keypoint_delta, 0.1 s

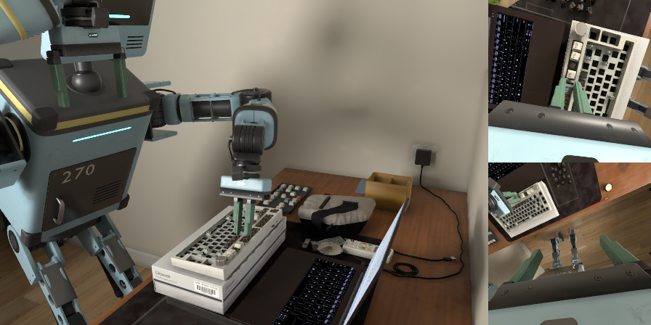R -281 103 737, 1 100 0, -61 0 -79, 110. L -14 433 826, -9 95 -30, -89 6 46, 16. Base. Camera 1319, -1 31 95, 100 2 0

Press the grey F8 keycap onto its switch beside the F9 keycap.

R500500500 L500500500504500498496501502 B500500500
